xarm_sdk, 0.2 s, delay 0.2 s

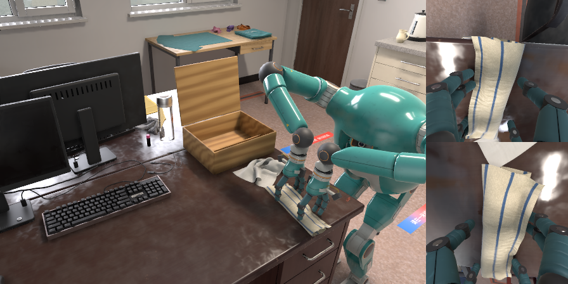R 492 -32 29, 16 0 -99, -99 -2 -16, 85, tips 0 -48 146, 12 54 146, -12 54 146. L 500 85 31, 16 0 -99, 99 0 16, 74, tips 0 45 145, 12 -48 147, -12 -46 147. Base. Camera 1247 599 810, -48 -72 -51, -83 55 1
right.set_servo_cartesian([492.4, -32.2, 29.5, -170.9, -0.4, -89.1])
right.set_gripper_position(572)
right.move_thumb(0.0, -47.8, 145.7)
right.move_index(11.5, 53.9, 146.3)
right.move_middle(-11.5, 54.3, 145.5)
left.set_servo_cartesian([500.3, 84.6, 31.1, 170.7, 0.2, 90.2])
left.set_gripper_position(501)
left.move_thumb(0.0, 44.7, 145.4)
left.move_index(11.5, -48.0, 146.7)
left.move_middle(-11.5, -45.6, 147.0)
base.move(0.0, 0.0, 0.0)

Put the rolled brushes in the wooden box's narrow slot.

right.set_servo_cartesian([491.3, -41.9, 46.7, -175.3, -0.5, -89.1])
right.set_gripper_position(553)
right.move_thumb(0.0, -49.8, 145.7)
right.move_index(11.5, 50.7, 146.3)
right.move_middle(-11.5, 49.5, 146.6)
left.set_servo_cartesian([504.5, 96.8, 47.1, 174.8, 0.1, 90.2])
left.set_gripper_position(502)
left.move_thumb(0.0, 46.2, 145.4)
left.move_index(11.5, -45.0, 146.8)
left.move_middle(-11.5, -44.7, 147.0)
